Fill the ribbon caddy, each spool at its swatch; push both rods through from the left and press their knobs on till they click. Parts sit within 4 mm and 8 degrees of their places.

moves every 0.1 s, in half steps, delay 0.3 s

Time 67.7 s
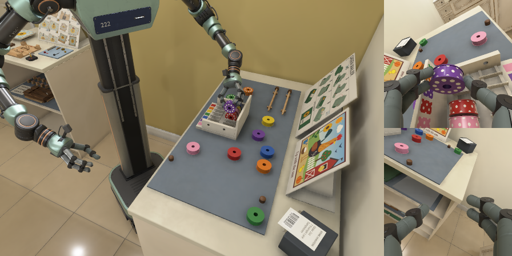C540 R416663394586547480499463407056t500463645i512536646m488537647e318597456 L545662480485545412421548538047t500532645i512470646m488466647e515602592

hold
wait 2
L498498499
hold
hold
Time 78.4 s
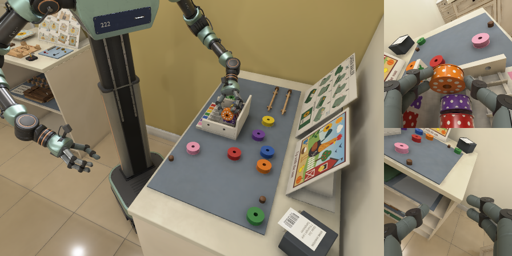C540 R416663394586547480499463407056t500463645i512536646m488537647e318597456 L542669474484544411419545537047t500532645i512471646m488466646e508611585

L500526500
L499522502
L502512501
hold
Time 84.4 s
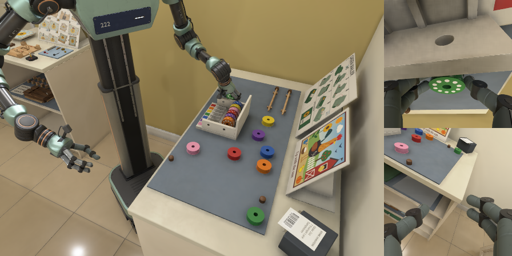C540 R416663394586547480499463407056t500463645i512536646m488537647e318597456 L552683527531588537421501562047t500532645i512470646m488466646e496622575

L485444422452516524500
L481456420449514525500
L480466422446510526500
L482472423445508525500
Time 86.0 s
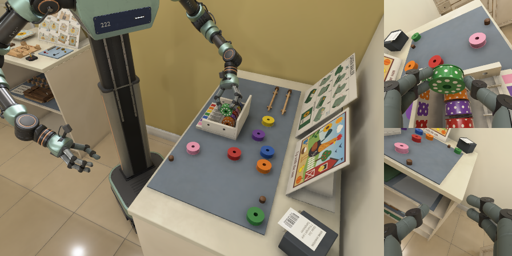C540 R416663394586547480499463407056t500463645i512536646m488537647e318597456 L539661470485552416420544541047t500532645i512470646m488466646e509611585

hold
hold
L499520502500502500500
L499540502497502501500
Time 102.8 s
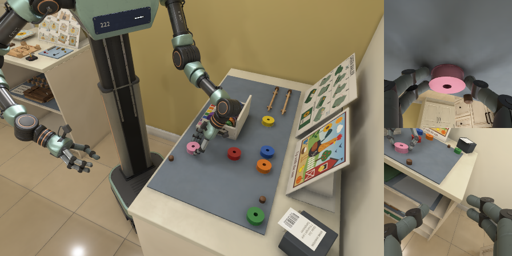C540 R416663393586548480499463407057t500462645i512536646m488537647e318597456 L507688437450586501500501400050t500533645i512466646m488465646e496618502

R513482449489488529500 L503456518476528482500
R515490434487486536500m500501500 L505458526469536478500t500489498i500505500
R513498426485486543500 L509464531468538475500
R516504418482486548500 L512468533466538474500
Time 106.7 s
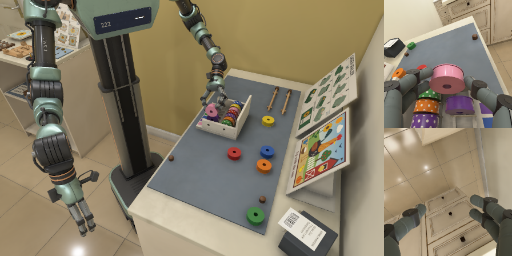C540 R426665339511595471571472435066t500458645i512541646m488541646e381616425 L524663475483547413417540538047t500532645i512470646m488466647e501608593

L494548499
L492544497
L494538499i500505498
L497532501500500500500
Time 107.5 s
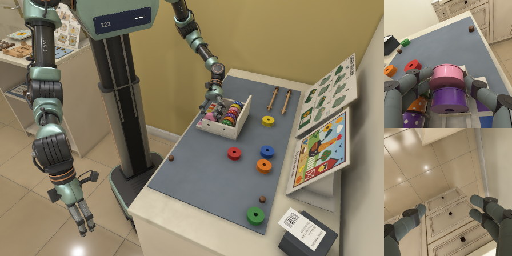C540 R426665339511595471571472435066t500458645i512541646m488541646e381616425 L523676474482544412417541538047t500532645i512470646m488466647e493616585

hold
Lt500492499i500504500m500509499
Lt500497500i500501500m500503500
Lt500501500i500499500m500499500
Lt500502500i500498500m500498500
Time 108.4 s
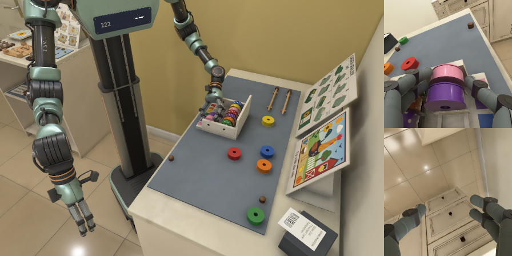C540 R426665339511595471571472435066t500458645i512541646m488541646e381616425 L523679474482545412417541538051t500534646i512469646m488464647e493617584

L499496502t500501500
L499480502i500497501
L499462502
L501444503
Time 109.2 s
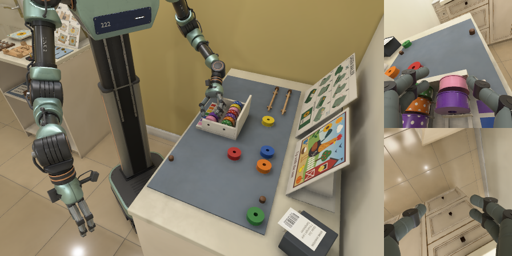C540 R426665339511595471571472435066t500458645i512541646m488541646e381616425 L523668475482545413418541539056t500537646i512464647m488464647e497612590

L500494507
hold
hold
hold
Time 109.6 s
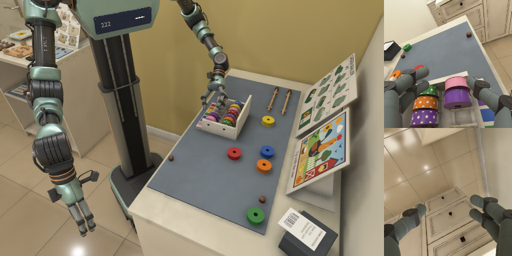C540 R426665339511595471571472435066t500458645i512541646m488541646e381616425 L525664478479547414420542543056t500537646i512464647m488464647e504606594

hold
B500500502
B500500508
B500500518
B500500529
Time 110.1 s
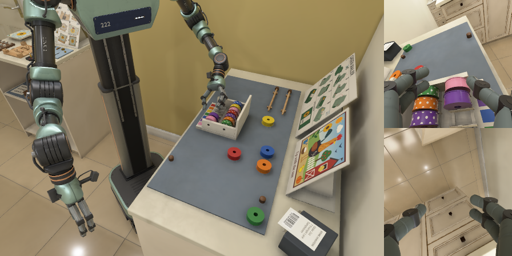C540 R426665339511595471571472435066t500458645i512541646m488541646e381616425 L524664478479547414420542543056t500537646i512464647m488464647e503606594

B500500538
B500500546
B500500554
B500500562
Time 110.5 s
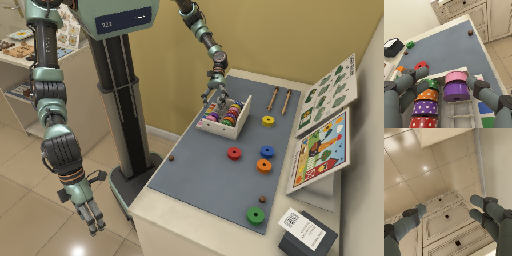C540 R437665339512595472575472439066t500458645i512541646m488541646e389616422 L527664484484547413418543538056t500537646i512464647m488464647e498606600

B500500568
B500500575
B500500579
B500500582
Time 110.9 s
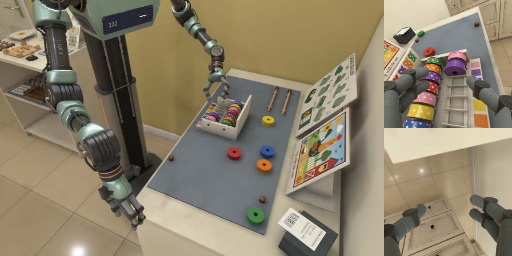C540 R466665345517595474583472452066t500458645i512541646m488541646e406616419 L531664502498547412413542524056t500537646i512464647m488464647e483606612

B500500585
B500500585
B500500584
B500500582
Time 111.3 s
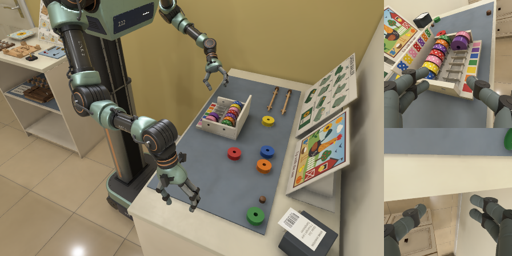C540 R505665360522595479592473473066t500458645i512541646m488541646e431616418 L533664528519547414410542504056t500537646i512464647m488464647e460606624

B500500581
B500500576
B500500573
B500500565
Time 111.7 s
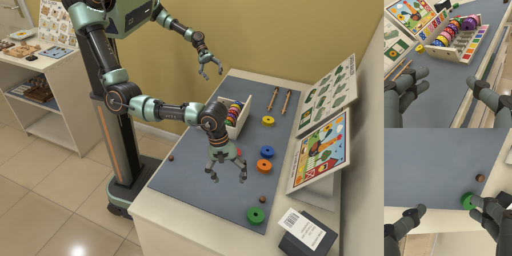C540 R542665385526595485596473496066t500458645i512541646m488541646e455616424 L528664555539547421411542482056t500537646i512464647m488464647e434606631

B500500558
B500500552
B500500542
B500500533
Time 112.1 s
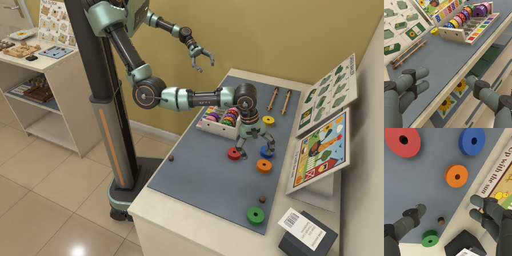C540 R564665410529595490595473513066t500458645i512541646m488541646e469616430 L520664574552547429416542466056t500537646i512464647m488464647e417606632

B500500523
B500500514
hold
hold
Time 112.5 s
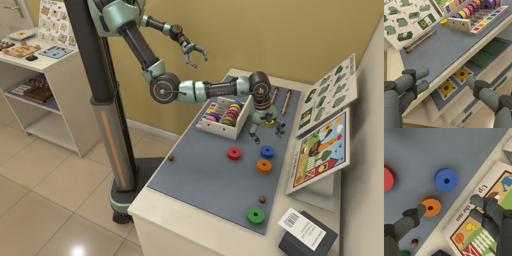C540 R578665431530595494593473526066t500458645i512541646m488541646e482616438 L511664587562547437422542455056t500537646i512464647m488464647e401606630

hold
hold
hold
R495482492493504503500
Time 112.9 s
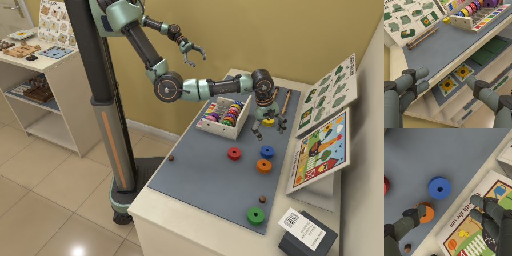C540 R580665433530595494592473528066t500458645i512541646m488541646e483616439 L510664589563547438422543454056t500537646i512464647m488464647e400606630

R493472484485506505500
R490482470478510510500
R485508460472512511500
R482532449465514514500
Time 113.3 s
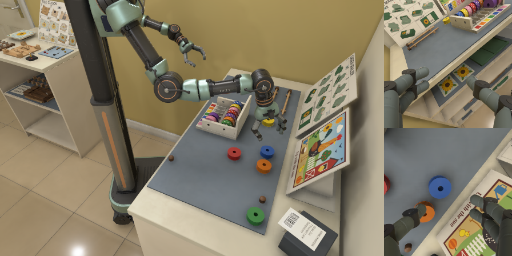C540 R579663432529595491593475527066t500458645i512541646m488541646e483615440 L511664589563547438422543454056t500537646i512464647m488464647e400606630

R481546443463516514500
R483552452465516514500
R488550467471512513500
R493544481479508508500
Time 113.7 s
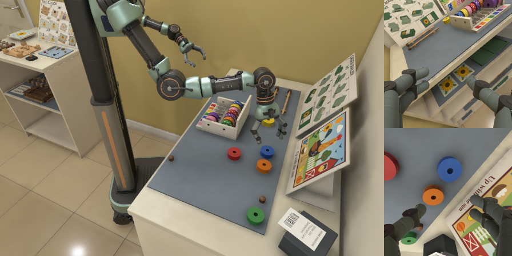C540 R576666422518593469597488522066t500458645i512541646m488541646e486615444 L510664589563547438422543454056t500537646i512464647m488464647e400606630

R495532492488504504500
R495518497494502501500
hold
hold
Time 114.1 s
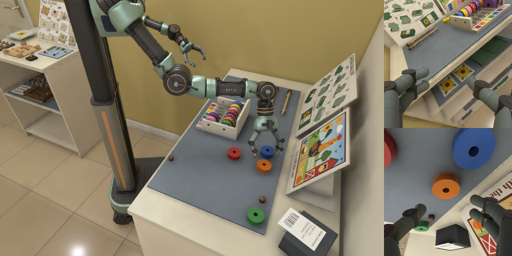C540 R574676416508587451599499516066t500458645i512541646m488541646e491613449 L511664589563547438422542454056t500537646i512464647m488464647e400606630

hold
R498516499
R498534499500502500500i500499500
R499542502
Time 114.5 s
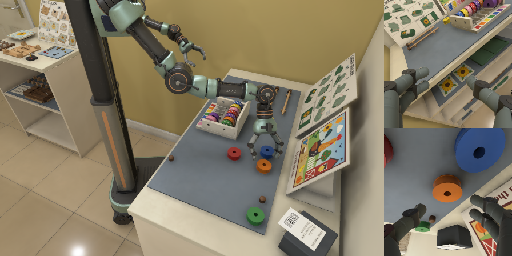C540 R574677415508586450599500515066t500458645i512541646m488541646e491613450 L510664589563547438422543454056t500537646i512464647m488464647e400606630

R499536502
R497528501t500504500i500497500m500497500
R498520499t500503500i500497500
R497512498t500511500i500489500m500488500
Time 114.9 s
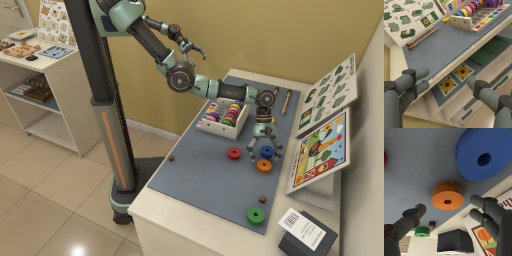C540 R574684416507586450599500514065t500458645i512541646m488541646e494611451 L511664589563547438422542454056t500537646i512464647m488464647e400606630

Rt500512500i500488500m500488500
R494504499t500502500i500498500m500499500
Rt500503499i500497500m500498500
Rt500507498i500496500m500493499
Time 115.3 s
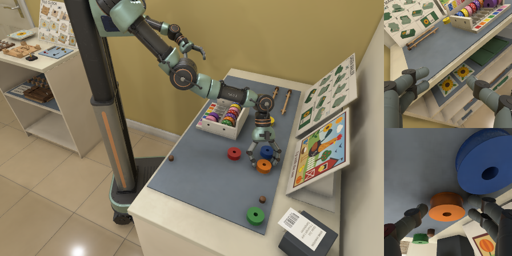C540 R574687416508586450599499515054t500464646i512536646m488534646e495610452 L510664589563547438422543454056t500537646i512464647m488464647e400606630

R494500499t500510497i500494499m500491498
R494484499t500511498i500492499m500489498
R494464501502500501500m500487498
R492440514503498499500
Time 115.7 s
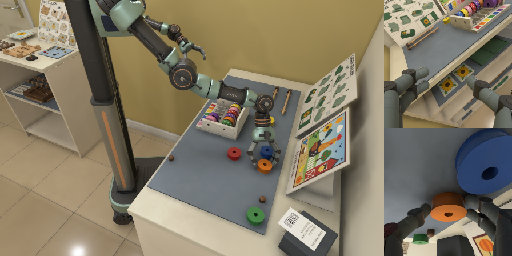C540 R574687416508586450599499514050t500467645i512533646m488535647e495610452 L510664589563547438422542454056t500537646i512464647m488464647e400606630

R482426529505498496500t500510498i500496500
R472420549506498494500t500511498
R465422563509498494500
R463428574512496491500
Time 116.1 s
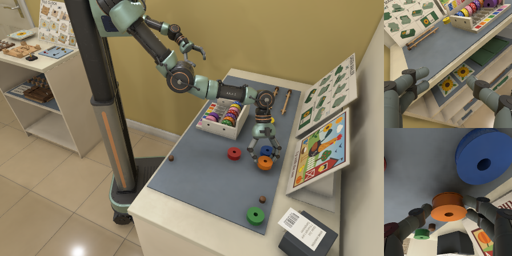C540 R573681417508587451599499515047t500468645i512530646m488534647e491613451 L511664589563547438422542454056t500537646i512464647m488464647e400606630

R461436577517496492500
R458444582522498490500
R456450586525498490500
R455458587531498488500
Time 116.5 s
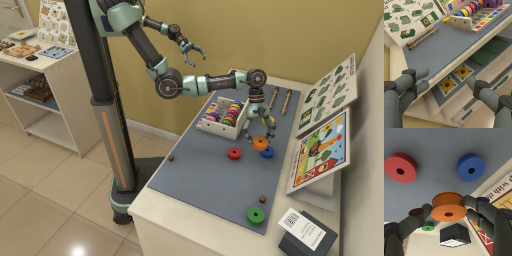C540 R567664431515589458598492517047t500468645i512530646m488534647e478622453 L510664589563547438422543454056t500537646i512464647m488464647e400606630

R454462589536498487500
R452470588542500486500
R453478591548502483500
R454488585552502485500
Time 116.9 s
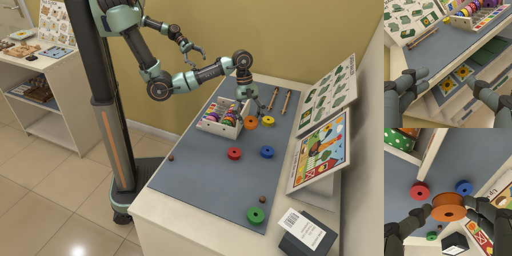C540 R559655448522594473597482517047t500468645i512530646m488534647e471625456 L511664589563547438422542454056t500537646i512464647m488464647e400606630

R455494583554502484500
R460502576554504484500
R462510573556504485500
R463516571558504487500
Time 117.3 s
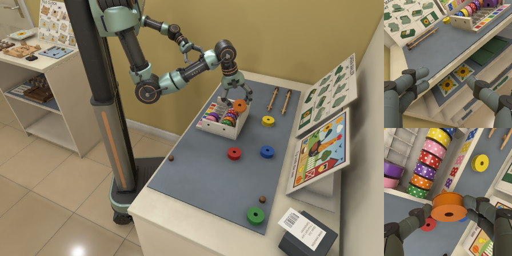C540 R549650469534594508594465507047t500468645i512530646m488534647e455629454 L510664589563547438422542454056t500537646i512464647m488464647e400606630

R464520569558506487500
R468526563557506488500
R469534558557506488500
R476538546549506490500
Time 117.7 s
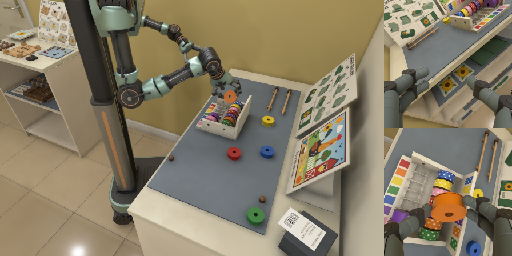C540 R541652486544580541589457489047t500468645i512530646m488534647e439629449 L510664589563547438422542454056t500537646i512464647m488464647e400606630

R481542535540506492500
R489536521529504495500
R496528510521502497500
R499514502511500497500
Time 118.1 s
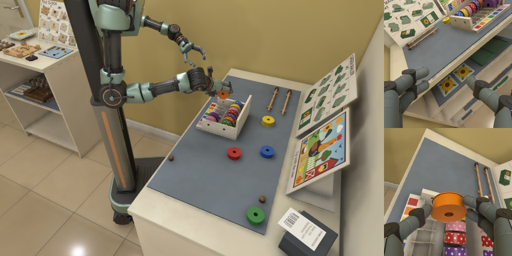C540 R536658498552557564585458469047t500468645i512530646m488534647e427628449 L510664589563547438422543454056t500537646i512464647m488464647e400606630

hold
hold
hold
R498520499503502499500
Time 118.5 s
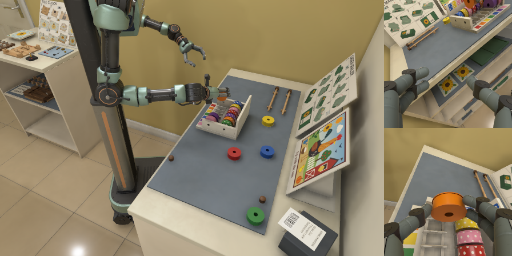C540 R535663500554547570584460463047t500468645i512530646m488534647e425628449 L510664589563547438422542454056t500537646i512464647m488464647e400606630

R499542497504502500500
R499550497506502501500
R499544497
R498540499
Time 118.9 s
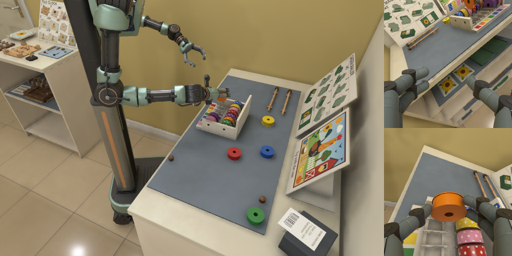C540 R535666500554546570583460461047t500468645i512530646m488534647e426628450 L510664589563547438422543454056t500537646i512464647m488464647e400606630

R498532499
R498526499
R498520499
R498512499
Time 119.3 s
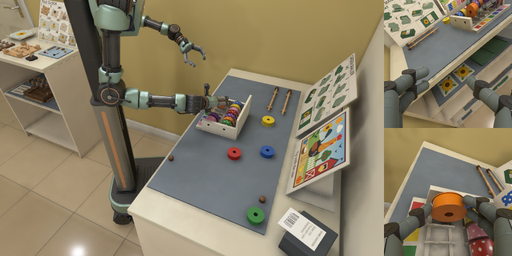C540 R535675500554544571583462460047t500468645i512530646m488534647e427628451 L510664589563547438422542454056t500537646i512464647m488464647e400606630

hold
hold
hold
Rt500505499i500498500m500493499
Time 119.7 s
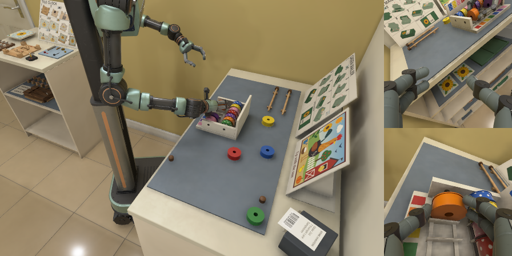C540 R535679500555545571583462460047t500468645i512530646m488534647e428629452 L510664589563547438422542454056t500537646i512464647m488464647e400606630

Rt500501500i500499500m500499500
Rt500498500i500502500m500502500
Rt500497500i500503500m500503500
Rt500497500i500504500m500503500
hold
Ri500504500m500499500
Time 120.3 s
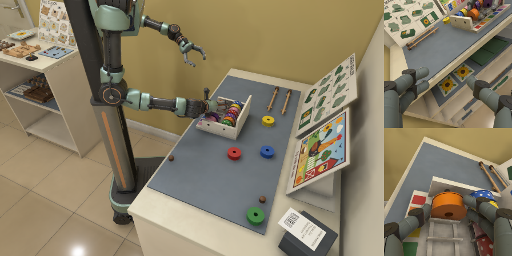C540 R535679500554545571583462460050t500466645i512531646m488536647e428629452 L510664589563547438422543454056t500537646i512464647m488464647e400606630

Rt500499500
R498488499
R498472499
R498452499
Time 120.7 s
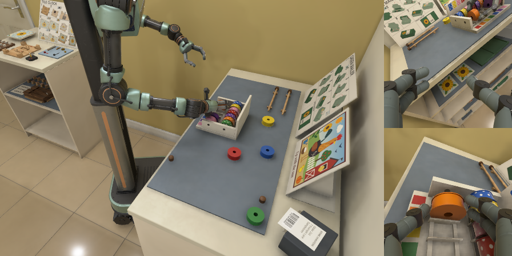C540 R535679500554545571583462460055t500464645i512534646m488537647e428629452 L510664589563547438422543454056t500537646i512464647m488464647e400606630

R499438497498500499500
R501434484496498495500
R500442462493496489500
R503454434489494484500t500499500i500501500m500501500
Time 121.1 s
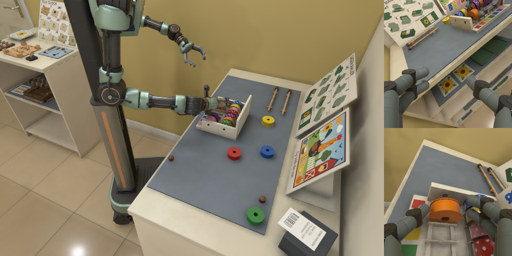C540 R535674500554545571583462460056t500463645i512536646m488536647e427628451 L510664589563547438422542454056t500537646i512464647m488464647e400606630

R507466410482492479500
R508476392474490477500t500496500i500503500m500503500
R509484388465490476500t500497500i500503500
R509492390456490480500t500496500i500504500m500504500
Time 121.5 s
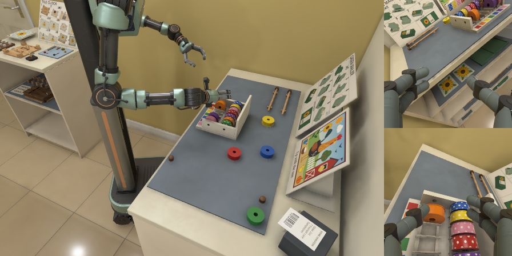C540 R536662493556545570581454464056t500463645i512536646m488536647e425626441 L510664589563547438422542454056t500537646i512464647m488464647e400606630

R511496396450490483500
R510500408445490487500
R510506419443490493500
R511508429442490499500
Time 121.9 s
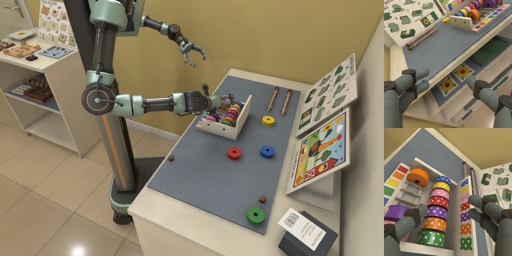C540 R538659470558552562575436484062t500460645i512539646m488539647e428613416 L510664589563547438422543454056t500537646i512464647m488464647e400606630

R511510434441490504500
R510514443442490506500
R509516447441490508500
R510518454443490509500
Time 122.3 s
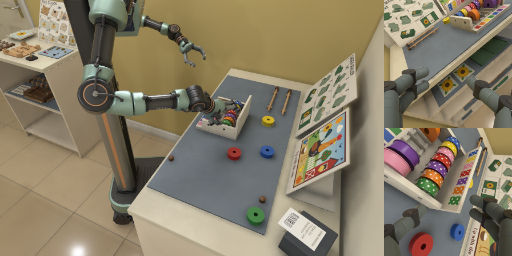C540 R540661452557571542571432518065t500458645i512540646m488541647e432603404 L510664589563547438422543454056t500537646i512464647m488464647e400606630

R509522459443490512500
R511528464444490515500
R509534470444490515500
R509538478447490514500
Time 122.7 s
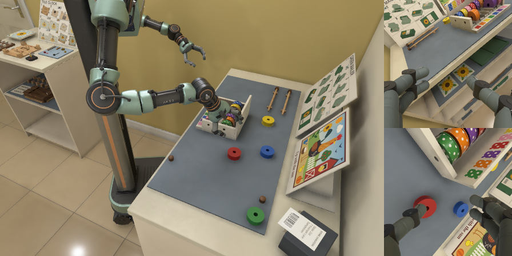C540 R542665439549586510572453551065t500458645i512540646m488541647e438613413 L510664589563547438422543454056t500537646i512464647m488464647e400606630

R506536487452492513500
R504530493463494510500
R501524498471496508500
R498516499482498506500
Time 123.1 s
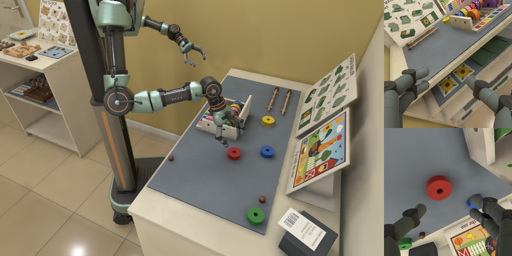C540 R544671432541589483571480567065t500458645i512540646m488541647e442623428 L510664589563547438422543454056t500537646i512464647m488464647e400606630

hold
R498502499
hold
hold
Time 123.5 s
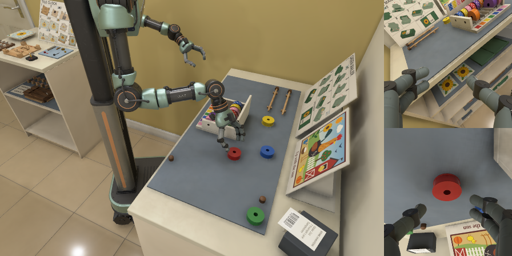C540 R545677431536586465569500572065t500458645i512540646m488541647e445628443 L510664589563547438422542454056t500537646i512464647m488464647e400606630

hold
R497518501
R497536501m500499500
R496542500500498500500
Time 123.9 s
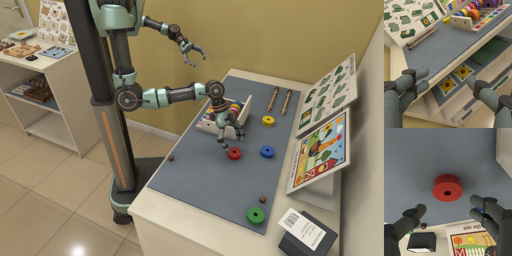C540 R545677431536586465570500572065t500458645i512540646m488541647e445628443 L510664589563547438422542454056t500537646i512464647m488464647e400606630

R498536499t500501500i500499500
R498530499t500505500i500497500m500497500
R497524501t500503500m500497500
R497512501t500511500i500489500m500489500
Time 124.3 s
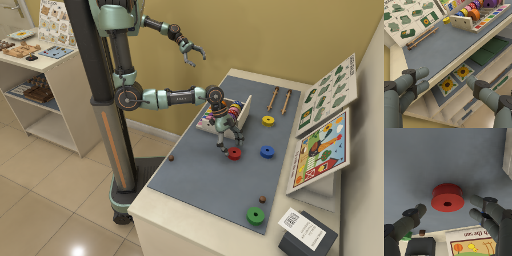C540 R545685431536586465569500572065t500458645i512540646m488540647e444629445 L511664589563547438422542454056t500537646i512464647m488464647e400606630

Rt500511500i500488500m500488500
R495504497500500500500t500504499i500497500m500498499
Rt500506499i500495500m500495499
Rt500510497i500495499m500491497
